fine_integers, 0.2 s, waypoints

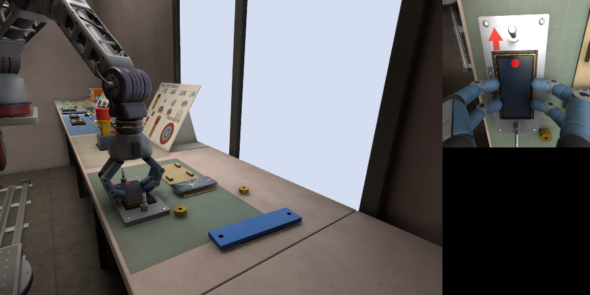R 527 -650 20, -1 0 -100, 100 -2 -1, 47, tips 18 -32 132, 18 31 131, -18 31 131, -18 -32 131. Base. Camera 377 -1211 290, 57 78 -27, 81 -59 3
52692,-65010,1997,-22331,-21954,147,4714,1842,-3240,13186,1842,3074,13074,-1842,3058,13087,-1842,-3171,13125,0,0,0

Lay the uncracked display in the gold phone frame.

52692,-65010,2297,-22331,-21954,147,4899,1842,-3340,13386,1842,3167,13062,-1842,3150,13078,-1842,-3271,13325,0,0,0
